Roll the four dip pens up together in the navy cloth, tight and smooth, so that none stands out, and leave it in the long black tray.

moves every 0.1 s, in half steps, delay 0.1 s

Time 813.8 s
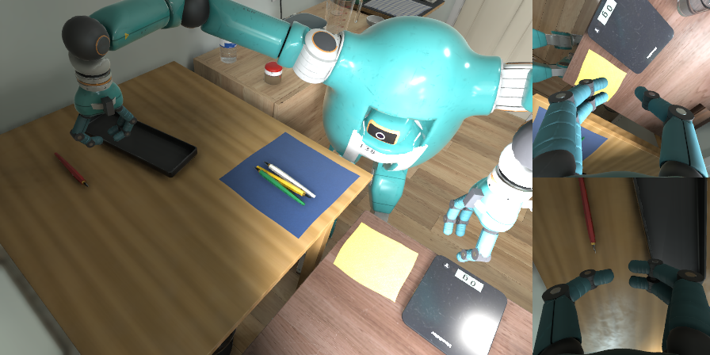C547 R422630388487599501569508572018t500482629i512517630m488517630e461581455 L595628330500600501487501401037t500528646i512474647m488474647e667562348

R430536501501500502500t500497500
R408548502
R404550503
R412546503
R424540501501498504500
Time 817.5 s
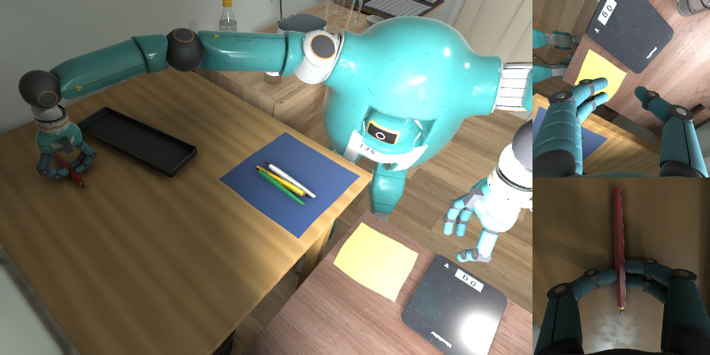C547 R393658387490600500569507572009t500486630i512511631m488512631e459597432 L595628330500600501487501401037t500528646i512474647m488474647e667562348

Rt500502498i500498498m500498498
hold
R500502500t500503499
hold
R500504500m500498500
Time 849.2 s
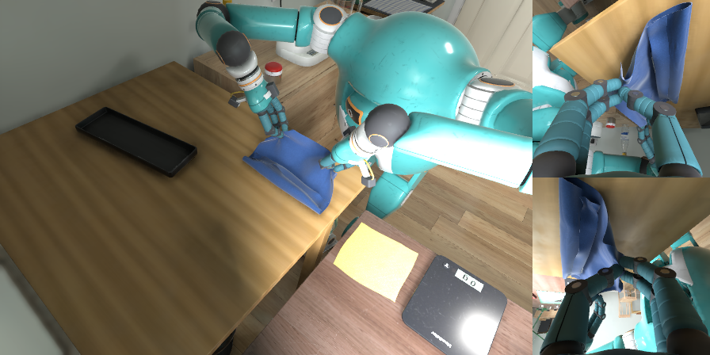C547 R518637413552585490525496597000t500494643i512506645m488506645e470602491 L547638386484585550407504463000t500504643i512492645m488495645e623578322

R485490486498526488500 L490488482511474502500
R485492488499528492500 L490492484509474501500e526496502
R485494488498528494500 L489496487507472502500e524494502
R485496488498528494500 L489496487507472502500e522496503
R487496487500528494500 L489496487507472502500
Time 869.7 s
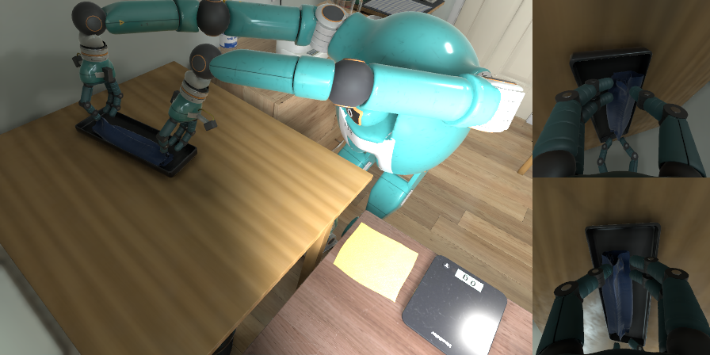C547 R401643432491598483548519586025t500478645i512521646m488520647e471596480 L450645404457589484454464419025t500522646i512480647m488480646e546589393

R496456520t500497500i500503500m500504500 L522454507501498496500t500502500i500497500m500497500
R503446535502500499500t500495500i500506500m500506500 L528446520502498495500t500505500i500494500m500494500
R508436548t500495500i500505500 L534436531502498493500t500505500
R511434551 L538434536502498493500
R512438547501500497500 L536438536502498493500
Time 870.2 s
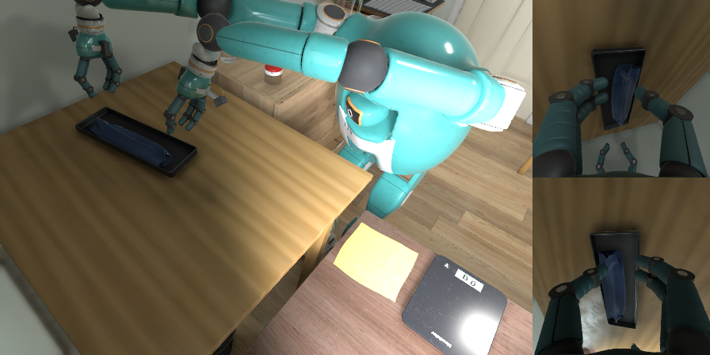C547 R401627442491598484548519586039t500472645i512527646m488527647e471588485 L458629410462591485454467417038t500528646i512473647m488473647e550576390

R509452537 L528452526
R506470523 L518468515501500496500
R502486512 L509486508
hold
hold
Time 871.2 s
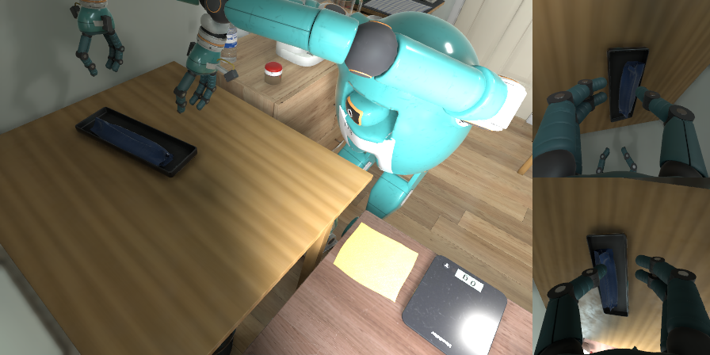C547 R403620448492598485548518586040t500471645i512528646m488528647e472584488 L463621414465592485453469417039t500529646i512472647m488472647e551571392

hold
hold
hold
hold
hold
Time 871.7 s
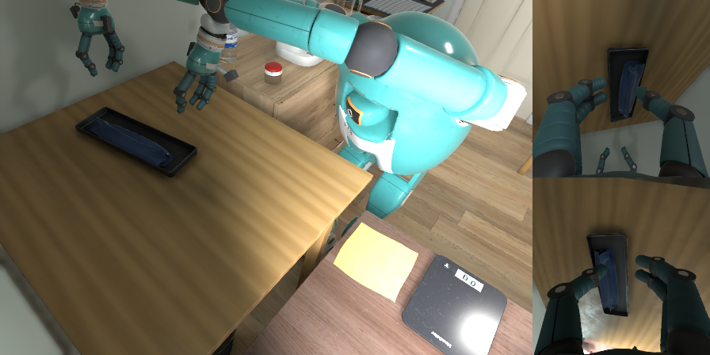C547 R403620448492598485548518586040t500471645i512528646m488528647e472584488 L463621414465592485453469417039t500529646i512472647m488472647e551571392

done
